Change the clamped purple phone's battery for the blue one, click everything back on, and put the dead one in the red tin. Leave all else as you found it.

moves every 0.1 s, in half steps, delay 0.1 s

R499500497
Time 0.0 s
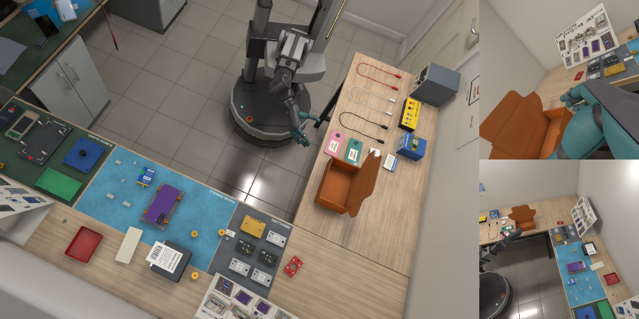C566 R601760396589529465461511409093t515490622i521603619m504605623r487605619l472601598e574756461

R501498498
R500494500e502494501
R498486499e500486500
R499480497e500478500
R501474498e502472501
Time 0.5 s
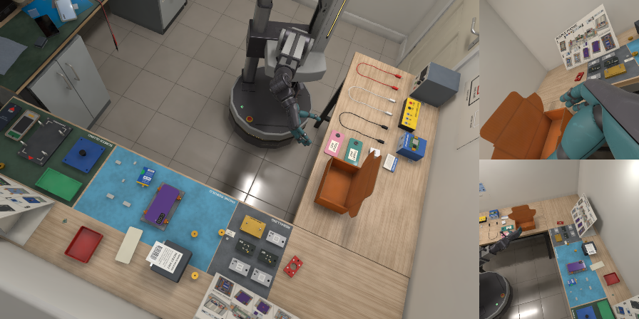C566 R600757396589529465461511409093t515490622i521603619m504605623r487605619l472601598e574755461

R500466500e500466500
R498460499e500460500
R499454497e498454499
R499450497e501450498
R501446498e498448499
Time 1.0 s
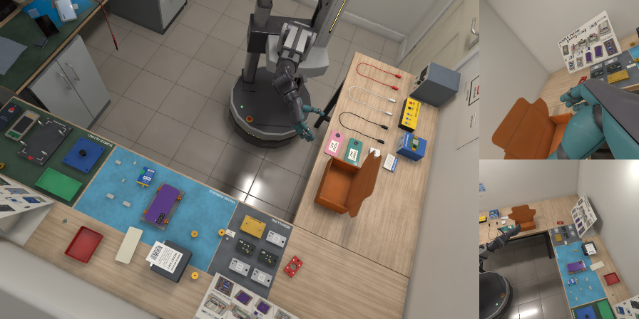C566 R601746396589529465461511409093t515490622i521603619m504605623r487605619l472601598e574744461

R501454498e500454500
R499462497e497460501
R498462499e500462500
R498460499e500460500
R499460497e500458500
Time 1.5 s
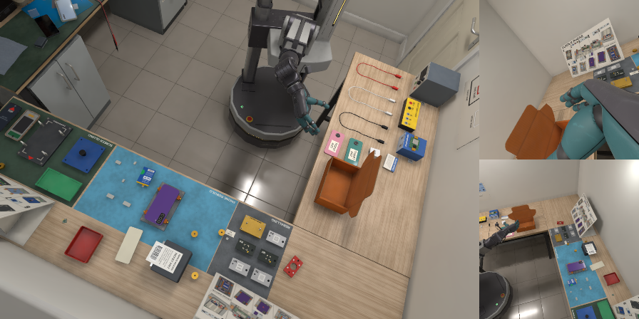C566 R601733396589529465461511409093t515490622i521603619m504605623r487605619l472601598e574732460

R501458498e500458500
R501460498e500460500
R499460497e500458500
R499460497e497458501
R498458499e500458500
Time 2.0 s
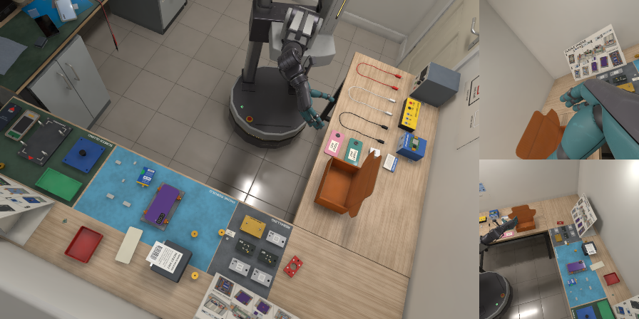C566 R601722396589529465461511409093t515490622i521603619m504605623r487605619l472601598e574720460

R500460500e500460500
R501458498e500458500
R499456497e498456499
R499458497e498458499
R499462497e500460500
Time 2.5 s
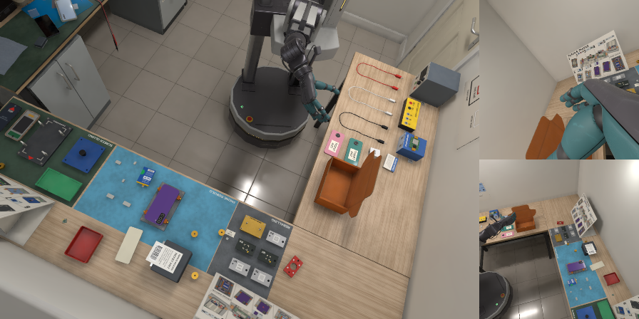C566 R601710396589529465461511409093t515490622i521603619m504605623r487605619l472601598e574708460

R501460498e500458500
R500456500e500456500
R498452499e500452500
R499454497e498454499
R499458497e498458499
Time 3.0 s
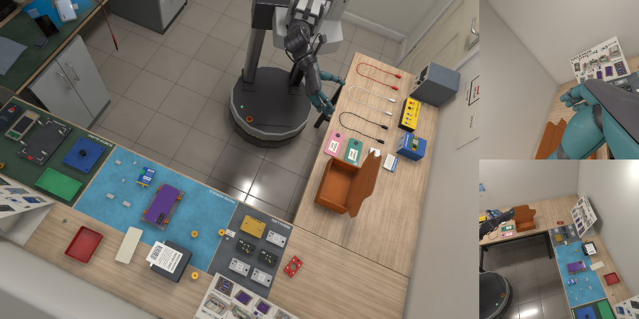C566 R601698396589529465461511409093t515490622i521603619m504605623r487605619l472601598e574696461

R499460497e502458501
R499460497e501460498
R501460498e500458500
R501460498e500458500
R499458497e500456500
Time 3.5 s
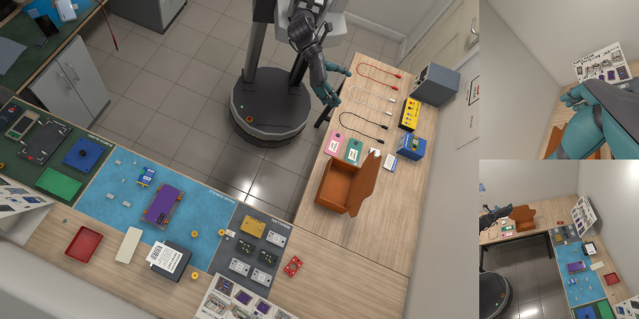C566 R601686396589529465461511409093t515490622i521603619m504605623r487605619l472601598e574684460

R499456497e500454500
R498456499e500456500
R498458499e500458500
R499462497e500460500
R499468497e500466500
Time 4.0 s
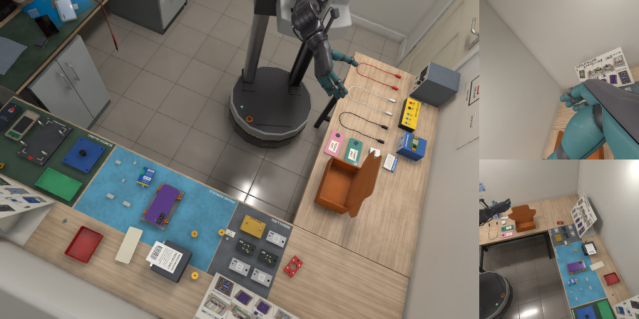C566 R600674396589529465461511409093t515490622i521603619m504605623r487605619l472601598e574672461

R501476498e499474502
R501482498
R499488497e499490497
hold
hold
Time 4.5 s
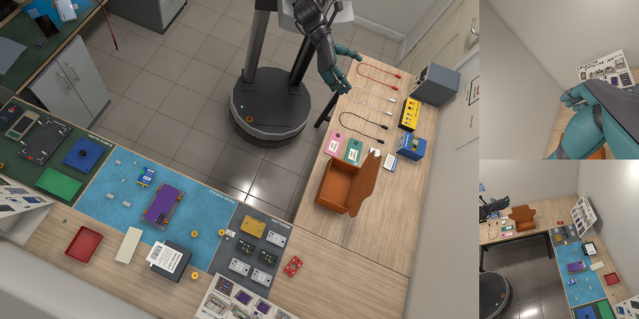C566 R601669396589529465461511409093t515490622i521603619m504605623r487605619l472601598e574666461

hold
hold
hold
B502496500
B504490500
B507484500
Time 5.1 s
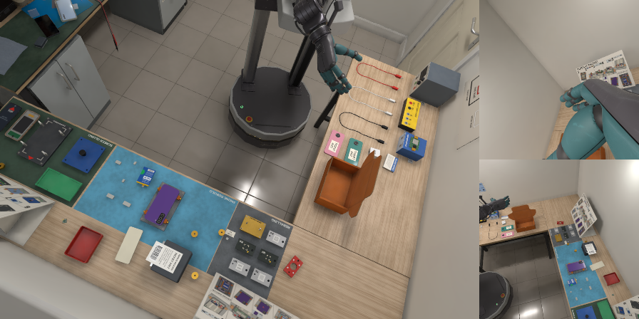C566 R600669396589529465461511409093t515490622i521603619m504605623r487605619l472601598e573666460

B510477500
B513471500
B516466500
B518460501
B520455501
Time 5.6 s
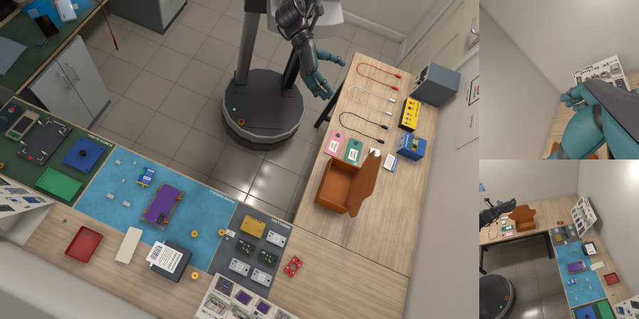C566 R584669388589529465461511409093t515490622i521603619m504605623r487605619l472601598e559666454

B522450500
B524446500
B525443500
B527440500
B528439501
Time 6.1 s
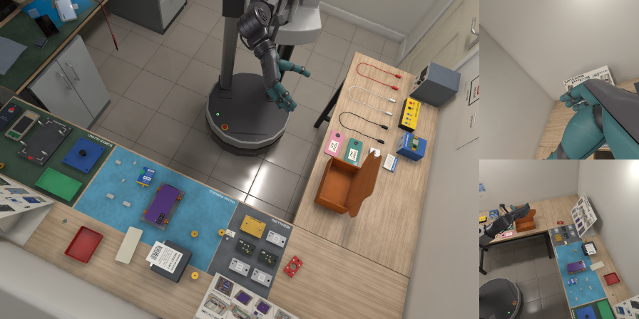C566 R555669376589529465461511409093t515490622i521603619m504605623r487605619l472601598e531666442

B528437501
B529435500
B529435500
B528437501
B528438501
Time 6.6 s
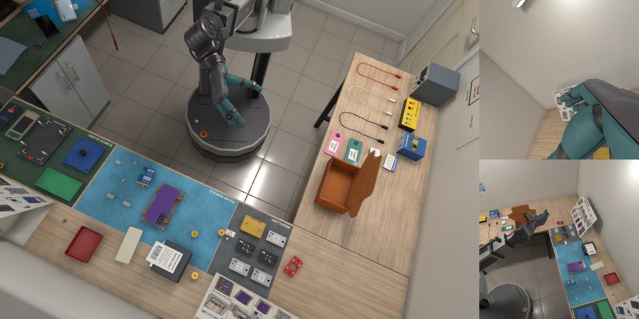C566 R519669360589529466461511409093t515490622i521603619m504605623r487605619l472601598e496666426

B527439500
B526442500
B525445501
B523449501
B521453500
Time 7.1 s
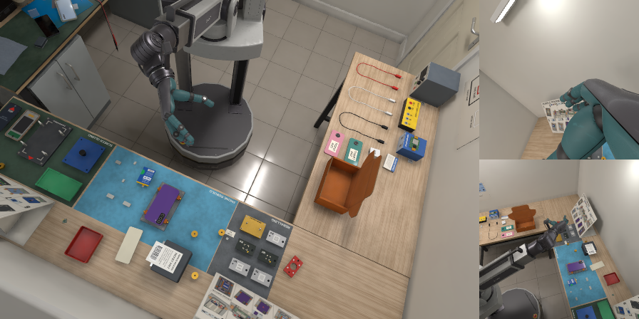C566 R487669346589529466461511408093t515490622i521603619m504605623r487605619l472602598e463666411

B519457500
B516463500
B513469500
B511475500
B509481500
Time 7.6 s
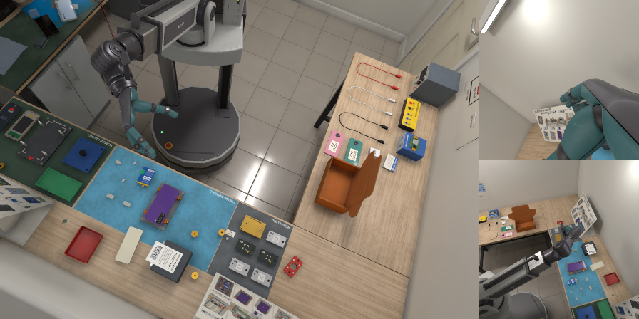C566 R466669337589529466461511408093t515490622i521603619m504605623r487605619l472602598e440666402

B506487500
hold
hold
hold
hold
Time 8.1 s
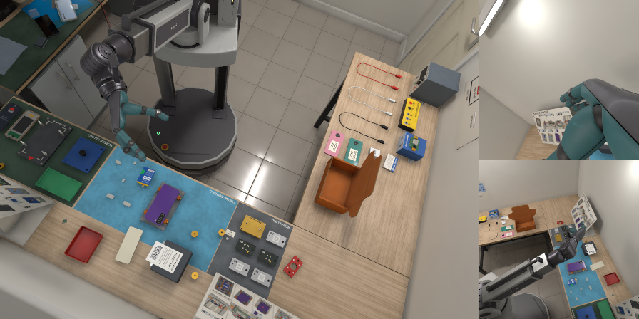C566 R462669335589529466461511408093t515490622i521603619m504605623r487605619l472602598e435666399

hold
hold
Ri499500500m500491501r500497501
Ri497500500m500472498r500478503l501490505
Ri495500500m501446483r501449493l503466506
Rm502443468r503434467l507442491
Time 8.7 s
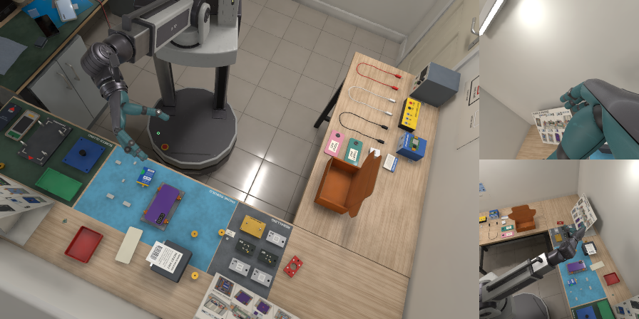C566 R462669335589529466461511408093t515490622i520603619m504595624r487600621l472600599e435666399

Ri497500500m502460467r503450460l508444473
Rr502475465l506464470
Rm501495490r501493484l504486477
Rm500498496r501498494l503496490
R499506496502500501500r501499497l502498495
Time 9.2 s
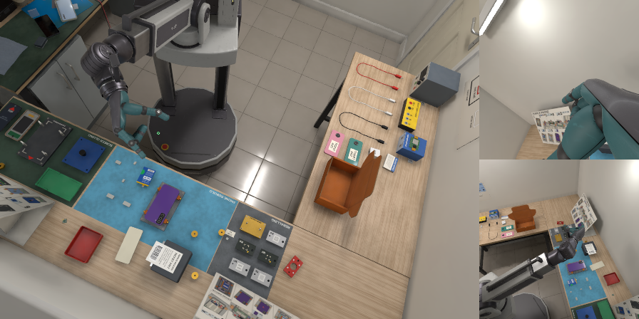C566 R462669335589529466461511408065t515490622i516603619m506537589r491532581l480534577e435666399

R500522492508502500500l502499497
R504540489515506498500
R505558485523508499500
R504574480529510501500
R505584478531512501500
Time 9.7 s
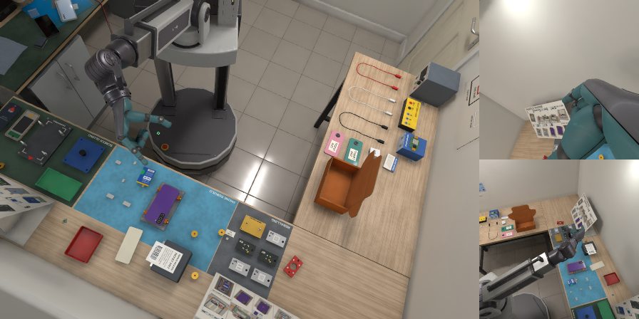C566 R463677333588532466458521412065t515490622i516603619m506536587r492531578l482532571e437669397

R505590478533514502500
R504592480535516503500
R505594485534516504500
R504594489534518506500
R501592490534520506500
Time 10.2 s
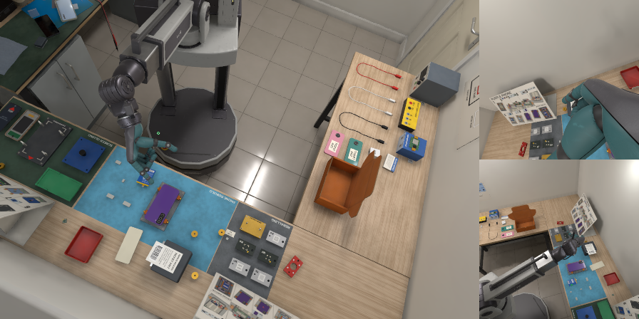C566 R464703327584543466447546429065t515490622i516603619m506536587r492531578l482532570e442679389

R502590494533520508500
R499590497531520510500
R498588499528522511500
R496586501527524513500
R494584505527524515500
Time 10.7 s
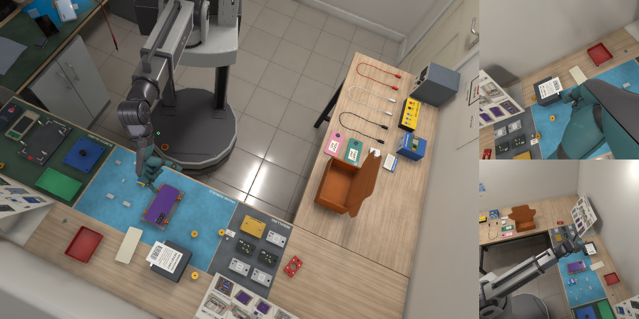C566 R464729326574558466432560457065t515490622i516603619m506536587r492531578l482532570e450690383

R492582506526524517500
R491580508524524518500
R491578510521526519500
R490572512518526522500
R488568513516526524500
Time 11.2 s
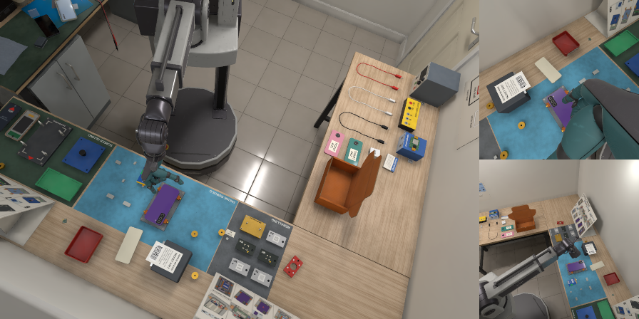C566 R461753328555576466417555488065t515490622i516603619m506536587r492531578l482532570e459703377

R485566514514526523500
R485562514511526524500
R485556514508526528500
R487550515506524529500
R487546515503522530500
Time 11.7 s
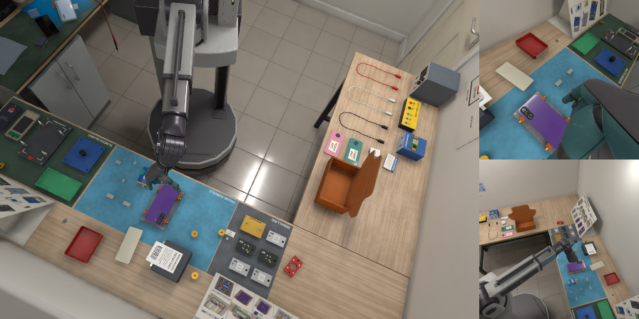C566 R457771333527589464407534516065t515490622i516603619m506536587r492531578l482532570e470717374

R488542513501522532500
R488536511499522531500
R488536511497518530500
R491544510496514526500
R492550506497510518500
